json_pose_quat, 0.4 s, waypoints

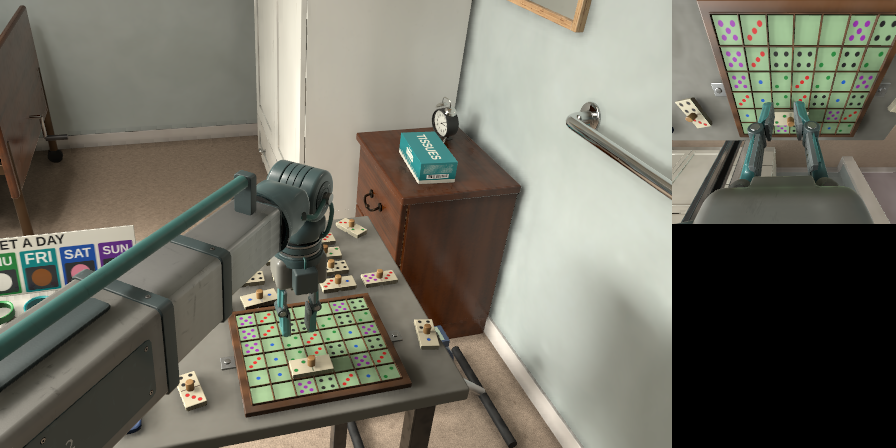R 282 -590 869, 0 0 -100, -44 -90 0, 26. Base. Camera -230 -140 1485, 59 -60 -54, -69 -72 4
{"arm": {"position": [0.282, -0.590, 0.869], "rotation": [0.002, 0.974, -0.227, 0.001], "gripper": 0.026}, "base": [0.000, 0.000, 0.000]}

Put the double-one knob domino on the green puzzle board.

{"arm": {"position": [0.397, -0.618, 0.861], "rotation": [0.002, 0.984, -0.176, -0.001]}}
